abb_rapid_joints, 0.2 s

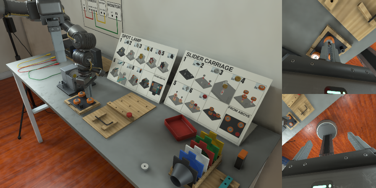R joints 126 24 -83 130 -84 39 -160, 360 -140 476, 0 0 -100, 0 -100 0, 110. L joints 74 36 -106 98 -67 -16 109, 469 262 58, 0 0 -100, -67 -74 0, 9. Torso joints 854. Base. Camera 346 -700 680, 33 77 -55, 92 -40 0
T_ROB_R: MoveAbsJ [125.8,24.3,-82.7,130.4,-83.7,38.8,-159.5], vmax, fine, tool0;
T_ROB_R: g_MoveTo 110.0;
T_ROB_L: MoveAbsJ [74.2,35.8,-105.7,98.5,-66.8,-16.4,108.7], vmax, fine, tool0;
T_ROB_L: g_MoveTo 8.7;
Set_torso [853.9];
Set_base [0.0,0.0,0.0];

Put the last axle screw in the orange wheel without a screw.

T_ROB_L: MoveAbsJ [73.7,35.6,-105.7,98.0,-66.4,-16.6,108.4], vmax, fine, tool0;
T_ROB_L: g_MoveTo 0.0;
